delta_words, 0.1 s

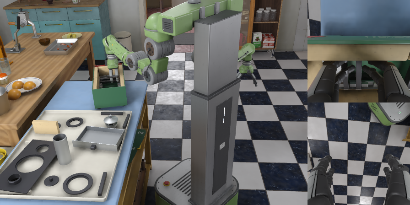R 580 1032 2038, 0 100 0, -100 0 -1, 126, tips 18 -74 147, 18 74 147, -18 74 147, -18 -74 147. L -302 897 1926, 0 100 0, 10 0 -99, 15, tips 19 16 145, 18 -15 145, -18 -16 146, -18 17 146. Base. Camera 1756, -3 49 87, 100 5 0

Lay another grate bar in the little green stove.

R right 0i500500500m500500500r500500500 L up 7 tipaway 0 open 4t500501501i500498501m500500500r500500500 B500500500
